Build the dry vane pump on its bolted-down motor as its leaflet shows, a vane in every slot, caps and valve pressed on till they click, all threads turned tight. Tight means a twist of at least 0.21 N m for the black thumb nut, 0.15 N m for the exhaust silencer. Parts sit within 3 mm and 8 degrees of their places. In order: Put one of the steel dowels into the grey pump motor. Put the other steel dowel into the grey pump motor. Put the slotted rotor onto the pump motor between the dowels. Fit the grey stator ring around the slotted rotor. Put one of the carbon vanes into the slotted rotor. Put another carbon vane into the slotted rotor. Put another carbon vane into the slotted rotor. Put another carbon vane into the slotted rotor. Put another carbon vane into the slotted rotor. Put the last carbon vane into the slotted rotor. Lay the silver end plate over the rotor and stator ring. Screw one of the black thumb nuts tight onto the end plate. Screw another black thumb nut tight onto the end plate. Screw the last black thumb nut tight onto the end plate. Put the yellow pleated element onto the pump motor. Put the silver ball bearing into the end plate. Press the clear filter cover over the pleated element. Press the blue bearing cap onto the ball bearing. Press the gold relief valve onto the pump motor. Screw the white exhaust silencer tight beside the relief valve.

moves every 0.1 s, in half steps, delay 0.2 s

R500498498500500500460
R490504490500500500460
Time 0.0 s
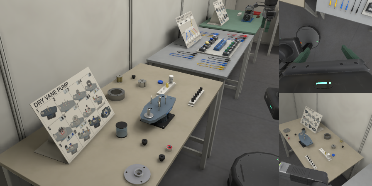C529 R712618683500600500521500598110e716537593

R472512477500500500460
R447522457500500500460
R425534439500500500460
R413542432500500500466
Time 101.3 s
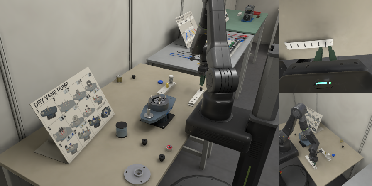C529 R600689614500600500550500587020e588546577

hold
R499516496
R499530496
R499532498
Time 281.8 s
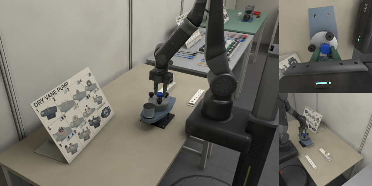C529 R526668537500600500587500450037e567529516

hold
R501500502
R501500504
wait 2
R500500500
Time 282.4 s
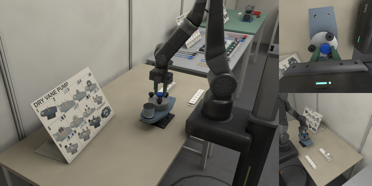C529 R526668538500600500587500450037e567529517

hold
R500502500
R500504500
R502506499
R502508499
R500510500
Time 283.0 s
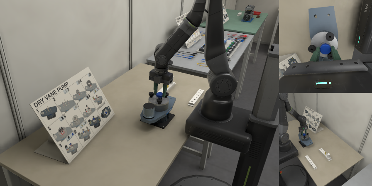C529 R526668538500600500587500450037e566529517

R500512500
R503512501
R503510501
R502514499
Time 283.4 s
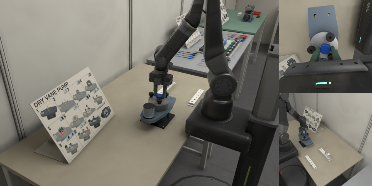C529 R526671538500600500587500450037e563530517

R502518499500500500500
R502522499
hold
hold
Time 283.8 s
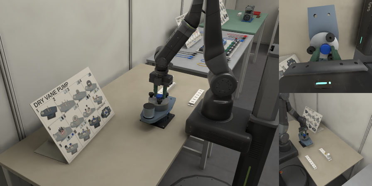C529 R526671538499600500587501450037e562530517

hold
R502506499
R502496499
R502494499
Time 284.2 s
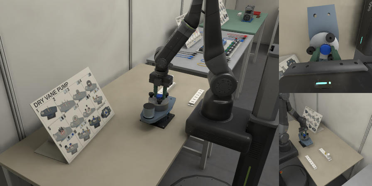C529 R526672538500600500587501450037e562530517

hold
hold
R502500499
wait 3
R502500499500500500510
R502500499500500500509
hold
hold
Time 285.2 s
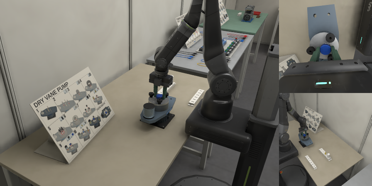C529 R526672538499600500587501450037e562530517

hold
hold
R501488502
R502464506
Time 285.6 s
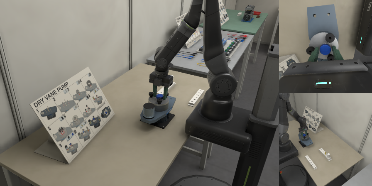C529 R526672538500600500587500450046e562530517

R505452521500492500488
R513466557500474500500
R520490590500456500500
R525514610500442500500
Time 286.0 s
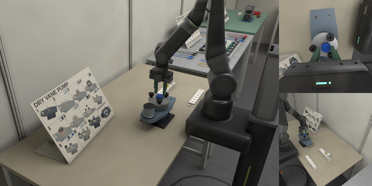C529 R527664541500600500589500455034e571528518

R528528619501434497500
R529534623501434497500
R529536621502436499500
R529534621502436499500
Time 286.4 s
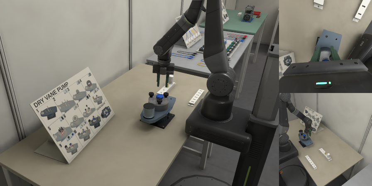C529 R532668566500600499600500498034e564531532

R531534622502436499500
R531534622502436499500
R529534621502436499500
R528534619502436499500
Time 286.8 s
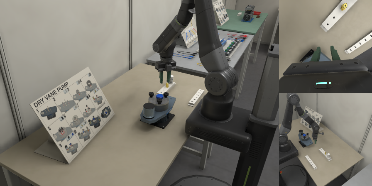C529 R539675593500600499589501545034e559539552

R527534609502440499500
R522530581503450501500
R514526554503466501500
R509526533504484499500
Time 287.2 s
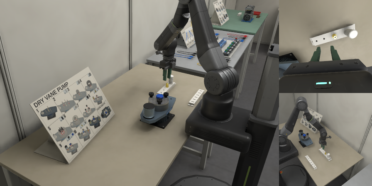C529 R544682616500600499563501577034e558546566

R505524520
R502512506
R502502499500500500500
hold
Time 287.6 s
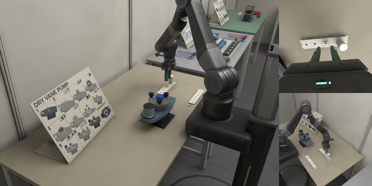C529 R546688625500600500550500586034e557552575

hold
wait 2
R501498496
R500498494
hold
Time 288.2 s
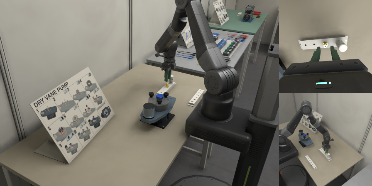C529 R546688625500600500550500586034e557552575

hold
hold
R501508497
R501520497
R502530499
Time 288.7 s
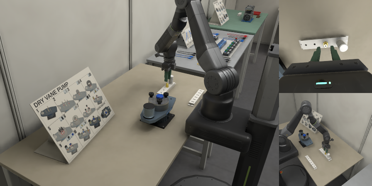C529 R546688625500600500550500586034e557553575

R501534497
R501528497
R501518497
R501508497
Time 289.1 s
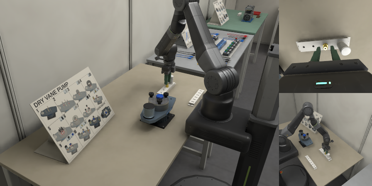C529 R546695625500600500550500586034e555557579

hold
hold
R499498498501500502473
hold
